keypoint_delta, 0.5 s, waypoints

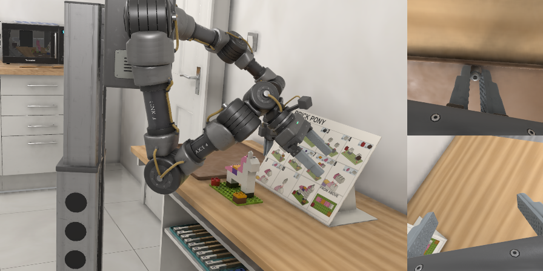R 309 314 1123, 76 63 -17, -36 19 -91, 110. L 306 537 1952, -1 100 0, 29 0 -96, 14. Base. Camera 566, 2 24 97, 100 -7 0

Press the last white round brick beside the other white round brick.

L489430455498500513506500486 B500500500
